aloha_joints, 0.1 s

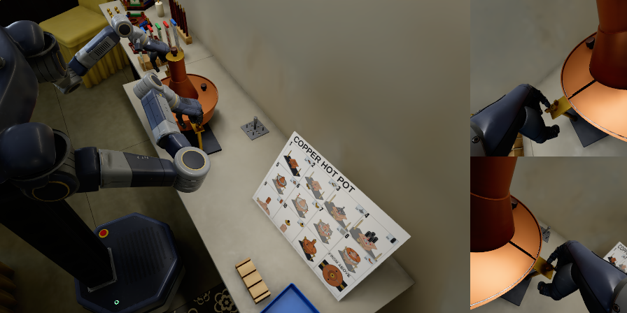R joints 4 70 -84 96 33 -96 85, 455 65 955, 0 0 -100, 100 0 0, 26, tips 15 18 124, 15 76 126, 6 43 74, -10 40 66, -22 39 60. L joints -94 -48 117 101 52 -80 -5, 455 426 955, 0 0 -100, -100 0 0, 26, tips 15 -19 125, 15 -75 125, 6 -44 74, -10 -40 66, -22 -39 60. Torso joints 599. Base. Camera 287 -706 1741, 25 57 -79, 91 -41 -1
[-1.644, -0.844, 2.038, 1.769, 0.904, -1.400, -0.086, 0.27, 0.015, -0.019, 0.125, 0.015, -0.075, 0.125, 0.006, -0.044, 0.074, -0.010, -0.040, 0.066, -0.022, -0.039, 0.060, 0.063, 1.220, -1.463, 1.679, 0.577, -1.682, 1.485, 0.27, 0.015, 0.018, 0.124, 0.015, 0.076, 0.126, 0.006, 0.043, 0.074, -0.010, 0.040, 0.066, -0.022, 0.039, 0.060, 0.599, 0.000, 0.000, 0.000]

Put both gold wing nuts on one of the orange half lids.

[-1.685, -0.847, 2.039, 1.748, 0.883, -1.386, -0.064, 0.27, 0.015, -0.018, 0.124, 0.015, -0.075, 0.125, 0.006, -0.044, 0.074, -0.010, -0.040, 0.066, -0.021, -0.039, 0.059, 0.091, 1.218, -1.462, 1.664, 0.576, -1.653, 1.454, 0.27, 0.015, 0.018, 0.124, 0.015, 0.075, 0.126, 0.006, 0.043, 0.074, -0.010, 0.040, 0.066, -0.021, 0.039, 0.060, 0.599, 0.000, 0.000, 0.000]
